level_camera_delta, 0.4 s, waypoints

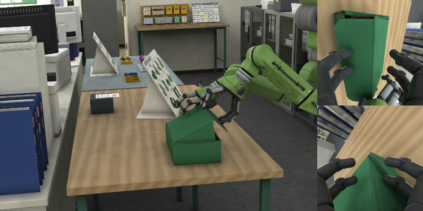R 71 492 1704, -83 55 -7, 37 64 68, 47, tips 18 -31 130, 18 32 130, -18 30 131, -18 -32 130. L 177 450 1564, -66 75 -5, -75 -66 -6, 70, tips 19 43 145, 18 -43 145, -18 -43 145, -18 43 145. Base. Camera 605, -1 26 97, 100 4 0

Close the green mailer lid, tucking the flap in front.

R499509500500500500501t500499500i500500500m500511503r500500500 L468519500501500480499t500499500i500500500m500501500r500500500 B500500500
